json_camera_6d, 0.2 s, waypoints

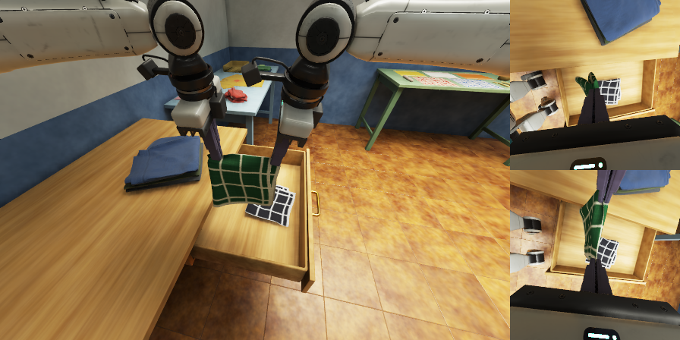R 52 -27 418, -13 56 82, 15 -81 57, 2. L -98 -41 434, 2 58 81, 14 -81 58, 2. Base. Head 0 42. Camera 1287, 0 -74 -67
{"right": {"position": [0.052, -0.027, 0.418], "rotation": [-0.981, -0.194, -0.020, 0.148, -0.806, 0.573], "gripper": 0.002}, "left": {"position": [-0.098, -0.041, 0.434], "rotation": [-0.990, -0.101, 0.102, 0.141, -0.805, 0.576], "gripper": 0.002}, "base": [0.000, 0.000, 0.000], "head": [-0.002, 0.734]}

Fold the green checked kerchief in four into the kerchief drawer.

{"right": {"position": [0.052, -0.027, 0.418], "rotation": [-0.981, -0.193, -0.018, 0.149, -0.806, 0.573], "gripper": 0.000}, "left": {"position": [-0.099, -0.041, 0.434], "rotation": [-0.990, -0.100, 0.103, 0.142, -0.806, 0.575], "gripper": 0.001}, "base": [0.000, 0.000, -0.038], "head": [-0.002, 0.734]}
